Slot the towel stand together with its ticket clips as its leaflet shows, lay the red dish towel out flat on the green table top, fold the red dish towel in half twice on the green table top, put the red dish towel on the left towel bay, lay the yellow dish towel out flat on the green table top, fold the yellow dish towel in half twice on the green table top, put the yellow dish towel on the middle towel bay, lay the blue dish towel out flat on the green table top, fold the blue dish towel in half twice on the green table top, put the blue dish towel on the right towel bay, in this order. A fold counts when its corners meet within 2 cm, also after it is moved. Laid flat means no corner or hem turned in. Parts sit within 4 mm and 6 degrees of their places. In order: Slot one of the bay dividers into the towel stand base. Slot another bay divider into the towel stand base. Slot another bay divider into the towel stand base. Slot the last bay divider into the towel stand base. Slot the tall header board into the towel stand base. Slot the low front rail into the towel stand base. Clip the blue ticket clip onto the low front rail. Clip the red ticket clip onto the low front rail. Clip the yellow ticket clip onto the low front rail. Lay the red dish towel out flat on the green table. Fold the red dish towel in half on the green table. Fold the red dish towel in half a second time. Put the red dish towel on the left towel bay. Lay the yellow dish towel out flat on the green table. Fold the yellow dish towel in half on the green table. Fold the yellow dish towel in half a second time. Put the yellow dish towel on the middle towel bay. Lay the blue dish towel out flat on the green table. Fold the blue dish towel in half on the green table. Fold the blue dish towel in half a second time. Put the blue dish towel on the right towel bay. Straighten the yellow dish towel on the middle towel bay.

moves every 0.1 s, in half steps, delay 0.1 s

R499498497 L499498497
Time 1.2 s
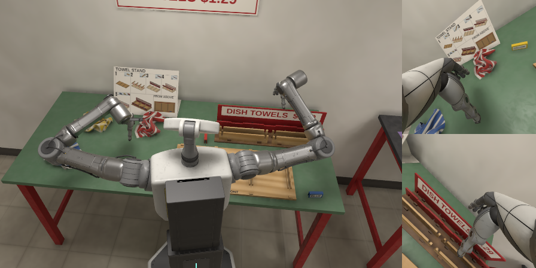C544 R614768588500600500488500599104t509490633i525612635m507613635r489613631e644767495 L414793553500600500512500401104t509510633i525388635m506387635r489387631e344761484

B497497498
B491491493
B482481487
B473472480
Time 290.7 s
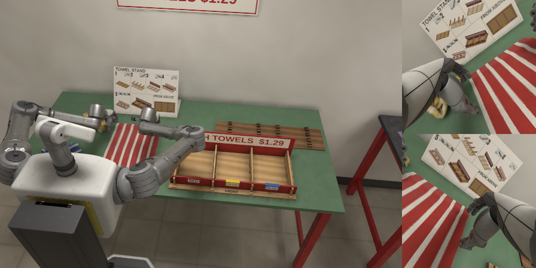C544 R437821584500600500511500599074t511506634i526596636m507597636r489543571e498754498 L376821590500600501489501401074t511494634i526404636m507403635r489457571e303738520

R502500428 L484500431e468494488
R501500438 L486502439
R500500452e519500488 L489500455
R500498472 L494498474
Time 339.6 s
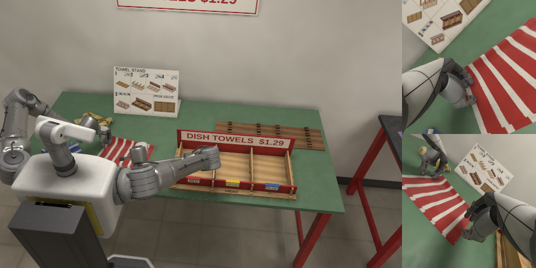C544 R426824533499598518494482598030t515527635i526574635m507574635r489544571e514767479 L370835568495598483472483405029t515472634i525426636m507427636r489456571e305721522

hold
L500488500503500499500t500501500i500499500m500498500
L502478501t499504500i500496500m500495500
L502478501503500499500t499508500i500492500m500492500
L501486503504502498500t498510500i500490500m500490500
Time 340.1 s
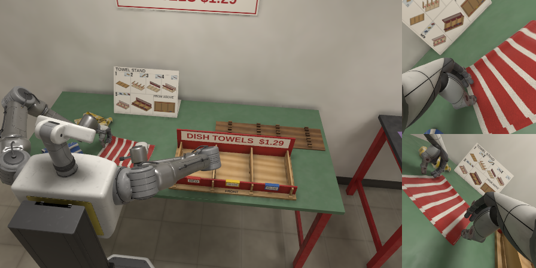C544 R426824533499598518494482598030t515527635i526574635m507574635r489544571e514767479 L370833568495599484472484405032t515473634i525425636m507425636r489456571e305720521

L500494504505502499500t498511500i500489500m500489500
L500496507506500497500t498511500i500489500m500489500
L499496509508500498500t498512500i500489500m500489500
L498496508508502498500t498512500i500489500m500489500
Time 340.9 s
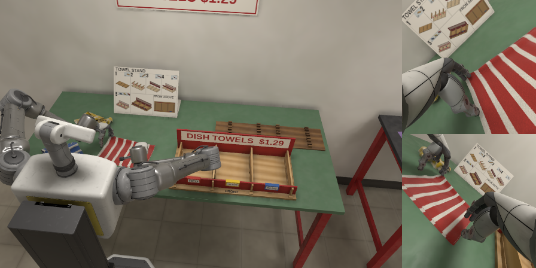C544 R426824533499598518494482598030t515527635i526574635m507574635r489544571e514767479 L370830572498600493471493405086t510500634i526398636m507398636r489456571e300723520

L500498507508502498500i500496500
L500496507505502499500i500497500
L500496507505500499500
L500496507508500498500i500498499
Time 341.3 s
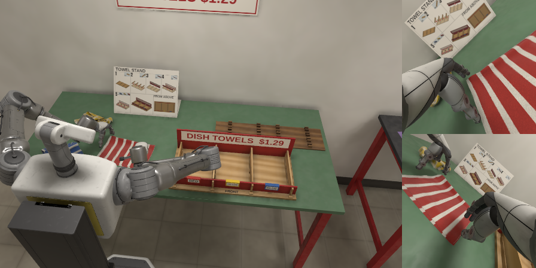C544 R426824533499598518494482598030t515527635i526574635m507574635r489544571e514767479 L370830574499600498469498405104t509510633i526390635m507388636r489456571e299724520

L499498506508502498500i500499500
L499498506505502499500
L501498503504500498500
L502498501
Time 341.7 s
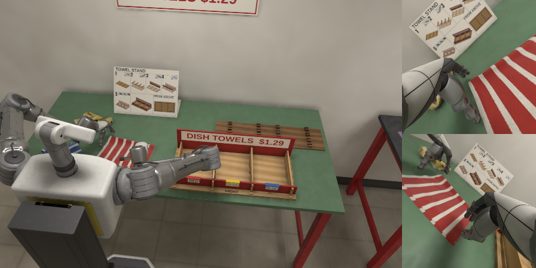C544 R426824533499598518494482598030t515527635i526574635m507574635r489544571e514767479 L370830576501600503469503405104t509510633i526387635m507387636r489456571e298727519

L500498500
hold
hold
L499500497
L499504497
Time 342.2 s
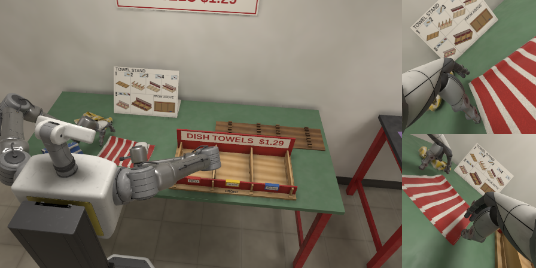C544 R426824533499598518494482598030t515527635i526574635m507574635r489544571e514767479 L370830577502600504469504405104t509510633i526387635m507387636r489456571e297728519

L499512497
L499518497
L501522498
L501522498
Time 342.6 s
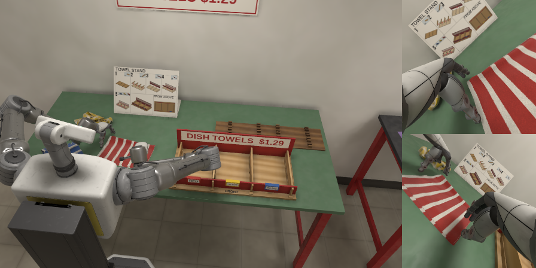C544 R426824533499598518494482598030t515527635i526574635m507574635r489544571e514767479 L370833577501600504469504405104t509510633i526387635m507387636r489456571e297730519

L502520497
L502518497
L501514498
L499508497
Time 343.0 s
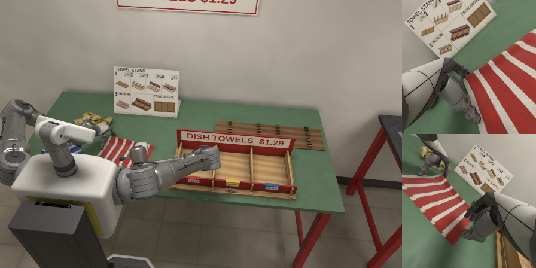C544 R426824533499598518494482598030t515527635i526574635m507574635r489544571e514767479 L371838577501600504469504405104t509510633i526387635m507387636r489456571e298734519

hold
hold
hold
L499498497t501494501i500505501m500503500
L499498495t501491501i500508501m500507500
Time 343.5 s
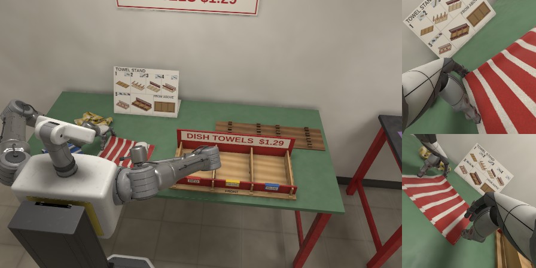C544 R426824533499598518494482598030t515527635i526574635m507574635r489544571e514767479 L371839577501600504469504405104t509510633i526387635m507387636r489456571e298736519

L498498492t502489500i500511500m500510499
L496500491t502489500i500510499m500511499
L496500491t502489500i500510500m500510500
L498498492t501494500i500505500m500510500
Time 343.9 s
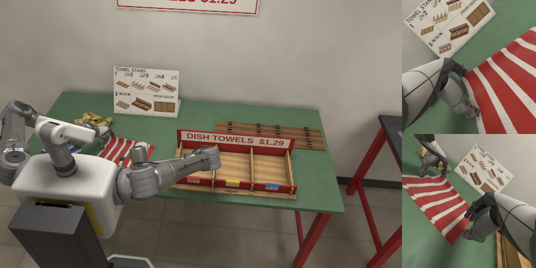C544 R426824533499598518494482598030t515527635i526574635m507574635r489544571e514767479 L370839575501600504469504405082t511498634i526401635m507399635r489456571e297736518

L498500492t501494500i500506500m500505500
L498500492t501496500m500505500
L498498492t501487500i500506500m500505500r500500499
L498498492t502476498i499511500m499512499r500500497
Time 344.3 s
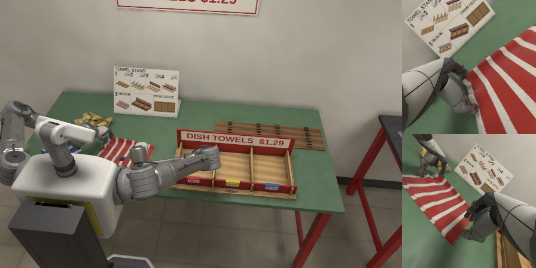C544 R426824533499598518494482598030t515527635i526574635m507574635r489544571e514767479 L370839574501600504469504405069t512492634i526407635m507406635r489456571e296736518

L498500492t502475497i499512499m499512498e505496503
L499500490t501486498i500510499r500500497e505496503
L501498491500502500500t499496500i500507500m500506500r500500497e502500501
L500496493t499502501r500500497e500502500
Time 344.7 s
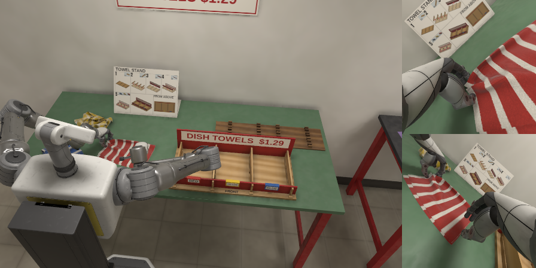C544 R426824533499598518494482598030t515527635i526574635m507574635r489544571e515767479 L369839572501600504469504405032t516468632i525420634m506419633r489456568e296735518

Lt499503501r500500497
Lt499503501m500502501r500499497
L498498499
Lt499502501i501501500r500499500
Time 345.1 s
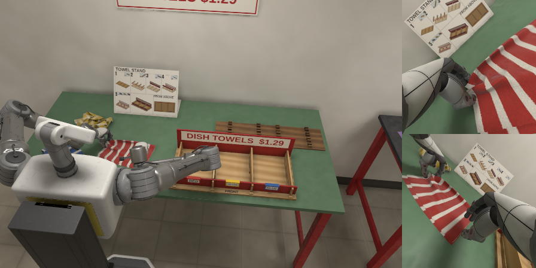C544 R426824533499598518494482598030t515527635i526574635m507574635r489544571e515767479 L369839572502600504468504405032t515471633i525423635m506422635r489456564e295735518

Lr500500502
Lr500500503
Lt498508501i500494501m501494501r500501503
L500498500t496522502i500480502m501480502r500501504
L502498501t495531500i500471500m500471500r500501505
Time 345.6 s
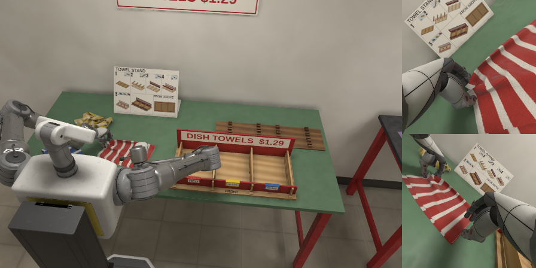C544 R426824533499598518494482598030t515527635i526574635m507574635r489544571e515767479 L369839572502600504468504405034t515473634i526423635m506422635r489456566e295735518

L502500501t495529498m500475499
L502502501t497523496i500486498
L501502503502500501500t498515496
Lt499510498
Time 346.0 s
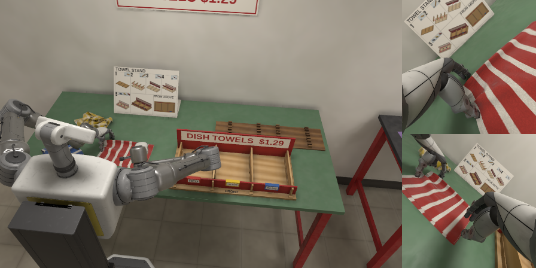C544 R426824533499598518494482598030t515527635i526574635m507574635r489544571e515767479 L369839573501600504468504405096t509506634i526394636m507393636r489457571e296735518

L502498501
L502498501500500500500t500501500
L502498501t501494502
L502498501t501492502
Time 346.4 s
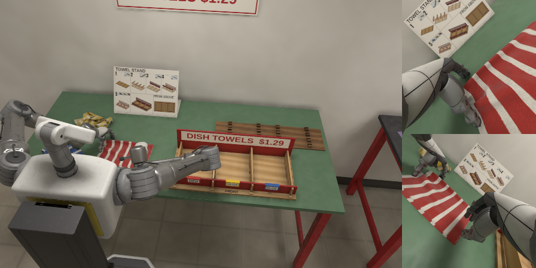C544 R426824533499598518494482598030t515527635i526574635m507574635r489544571e515767480 L369839574501600504468504405104t508515631i526392635m507391635r489457571e297735518

L501498503t501493502
L501498503t501494501
L501498503t501496501
L502498501t501496501
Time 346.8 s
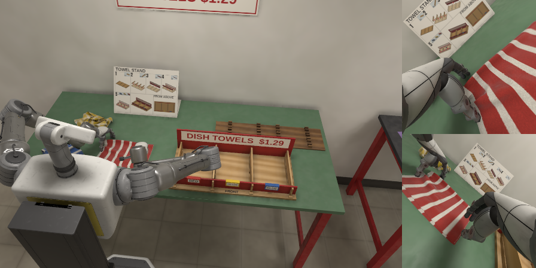C544 R426824533499598518494482598030t515527635i526574635m507574635r489544571e515767479 L370839574501600504468504405100t509508633i526392635m507391635r489457571e297735518

L502498501
hold
hold
hold
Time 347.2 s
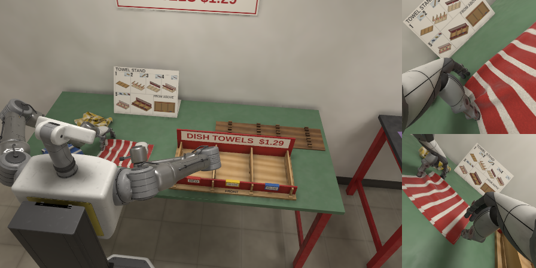C544 R426824533499598518494482598030t515527635i526574635m507574635r489544571e515767479 L370839575501600504468504405097t509505634i526392635m507391635r489457571e297735518

hold
Lt500500501
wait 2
Lt500501500
hold
Lt500501499
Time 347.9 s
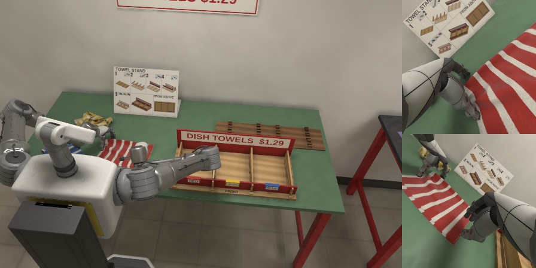C544 R426824533499598518494482598030t515527635i526574635m507574635r489544571e515767479 L370838575501600504468504405097t509505634i526392635m507391635r489457571e298735519

L501496498t500501499
L501492498
L498482499
L499470497
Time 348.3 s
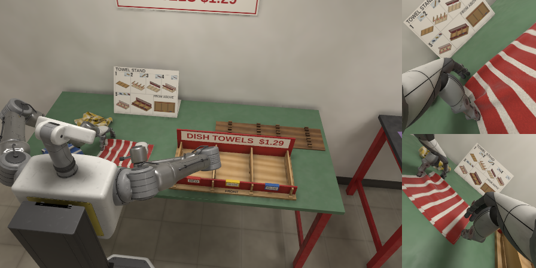C544 R426824533499598518494482598030t515527635i526574635m507574635r489544571e515767479 L370838575501600504468504405098t509506633i526392635m507391635r489457571e297734519

L499470497
hold
L499496497
hold
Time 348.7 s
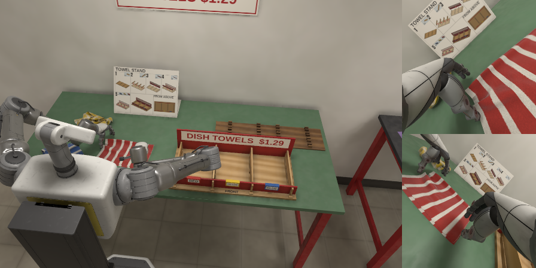C544 R426824533499598518494482598030t515527635i526574635m507574635r489544571e515767479 L370833575501600504468504405099t509507633i526392635m507391635r489457571e296731518

hold
L495484493500510500500t501495500i500505500m500503500
L489470487498518499500t501492500i500508500m500507500
L484470479498526499500t502490500i500510500m500510500e478466490
L481478477500530500500t502490500i500510500m500511500
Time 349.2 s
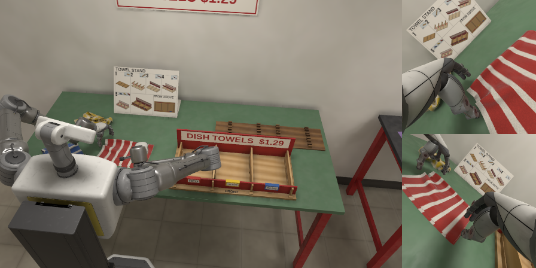C544 R426824533499598518494482598030t515527635i526574635m507574635r489544571e515767480 L369830573502600503460504408087t510501634i526398635m507396635r489457571e294728517

L478482474500534500500t502489500i500511500m500511500
L477486471497534501500t502489500i500511500m500511500
L476484473497536501500t502489501i500511500m500511500
L478484474498536499500t502489501i500511500m500511500
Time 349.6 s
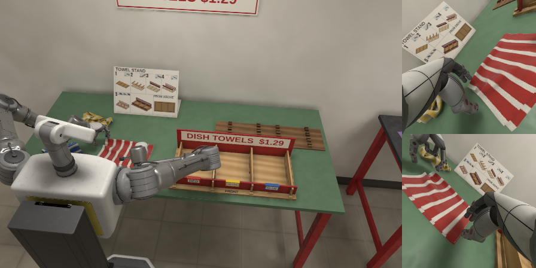C544 R426824533499598518494482598030t515527635i526574635m507574635r489544571e514767479 L364826567502600503438503421061t512488634i526412635m507410635r489457571e287723514

L481486473498536499500t502490500i500511500m500511500
L483492469499534502500t501491500i500507500m500511500
L487498467499534502500t501496500i500505500m500505500
L492502466498536499500t500498500i500504500m500504500
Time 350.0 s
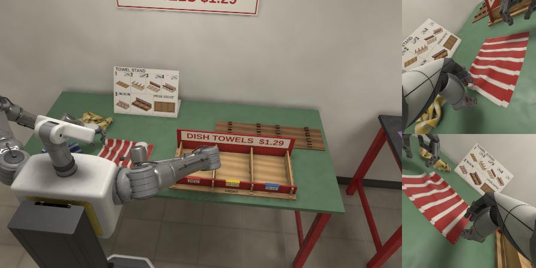C544 R426824533499598518494482598030t515527635i526574635m507574635r489544571e514767479 L360824561501600502420502440036t514476634i526423635m507424635r489457571e282719510

L495506465498536499500t500497500i500503500m500502500
L495508465500534500500t500494499i499502500m500504499r500500499
L496508468500532500500t500499500i500501500m500501500r499500500
L496508470498528499500t500499500i500501500m500501500r499500500
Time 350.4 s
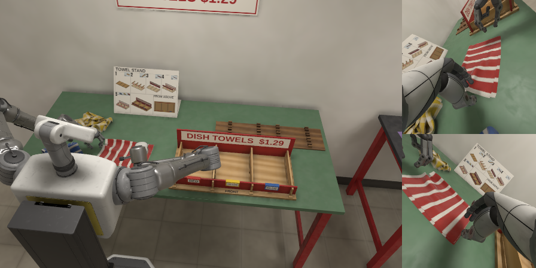C544 R426824533499598518494482598030t515527635i526574635m507574635r489544571e514767479 L359826554502600502407502463029t515472634i525427635m507427635r489457571e280720509

L497504477498522499500i500499500m500499500r500500501
L499502486500514500500i500499500
L500500493
hold
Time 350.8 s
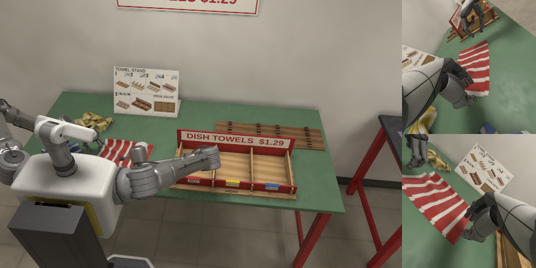C544 R426824533499598518494482598030t515527635i526574635m507574635r489544571e514767479 L358827550503600501403503477029t515472634i525426635m507427635r489457572e279720508

hold
L502498497
L504498493 B502501500
L506498490 B504503500
L508498486 B506504500
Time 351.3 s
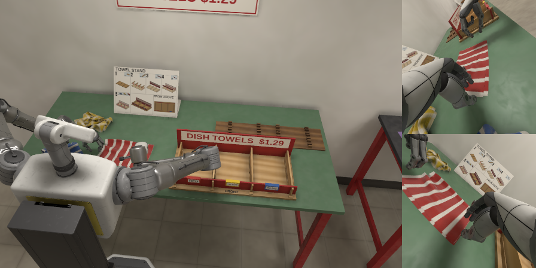C544 R426824533499598518494482598030t515527635i526574635m507574635r489544571e514767480 L359827550503600501403503476030t515472634i526426635m507426635r489457572e279720509

L508500482 B507506500
L509498480 B509507500
L512498475 B510508500
L513498473 B511508500
